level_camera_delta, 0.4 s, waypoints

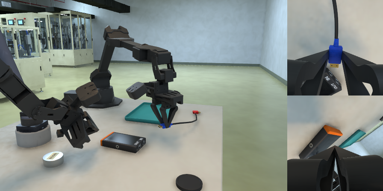R -138 245 601, 49 53 69, -48 -50 72, 0. L 63 249 654, 5 100 0, 48 -3 -87, 19. Camera 309, 0 24 97, 100 1 0

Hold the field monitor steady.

R503507498499500499500 L484492469501552499496
